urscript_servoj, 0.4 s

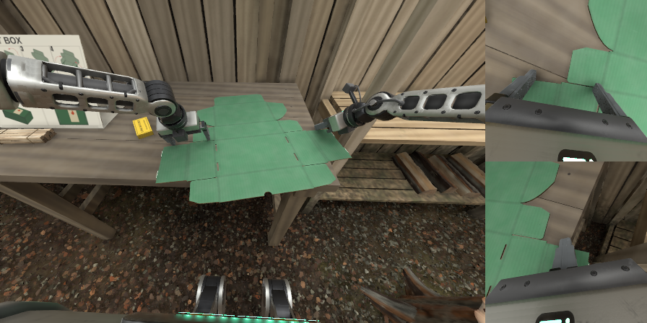R joints 103 44 -133 75 -47 19 -31, 633 -261 838, 57 38 -73, 56 -83 1, 0. L joints 106 41 -123 100 74 -54 79, 538 203 840, 42 0 -91, 19 -98 8, 110. Torso joints 335. Base. Head 3 48. Camera 118 4 1206, 66 3 -75, 4 -100 0
servoj([1.7952, 0.7680, -2.3208, 1.3114, -0.8153, 0.3377, -0.5380]) # right
rq_move(255) # right
servoj([1.8452, 0.7145, -2.1417, 1.7502, 1.2853, -0.9461, 1.3770]) # left
rq_move(0) # left
set_torso([0.335])
set_base([0.000, 0.000, 0.0000])
set_head([0.0442, 0.8453])

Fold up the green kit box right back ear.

servoj([1.8078, 0.9922, -2.2125, 1.5541, -1.1039, 0.5160, -0.4768]) # right
servoj([1.8658, 0.7698, -2.1541, 1.8397, 1.2750, -0.9198, 1.2941]) # left
set_base([0.000, 0.000, 0.0003])
